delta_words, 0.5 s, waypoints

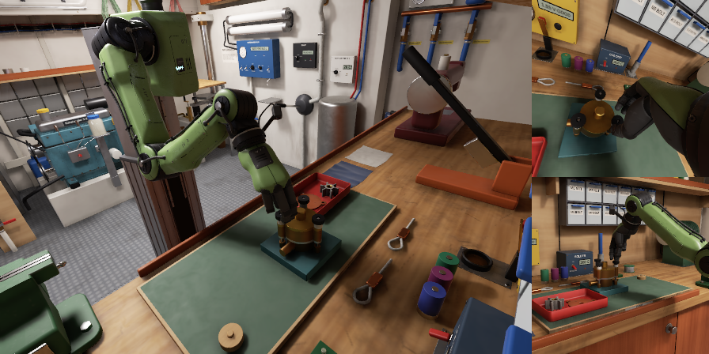R 14 313 430, 16 99 6, 35 0 -94, 29, tips 15 24 124, 23 68 126, 7 68 125, -10 40 64. Camera 1347, -3 48 88, 100 6 0

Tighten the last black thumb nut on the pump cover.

R right 1 up 73 away 40 tipnear 4 ccw 15 tipleft 6 close 1t500501500i499500500m500500500r500500501
